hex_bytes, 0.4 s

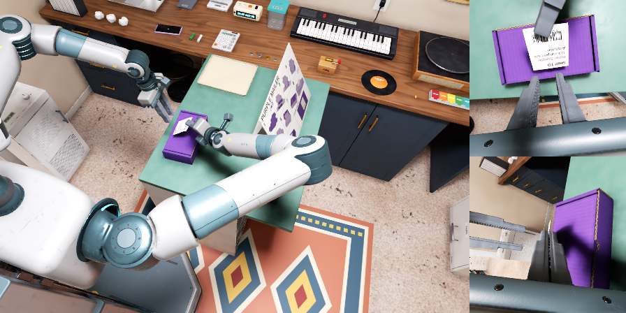R -167 961 708, -56 49 67, 55 82 -14, 0. L -251 951 736, 23 97 -6, -25 0 -97, 26. Base. Camera 1101, 1 86 50, 100 -1 0

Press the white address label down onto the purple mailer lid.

7FF7EE80F800800800FF47FF8057FC800800800CC7800800800
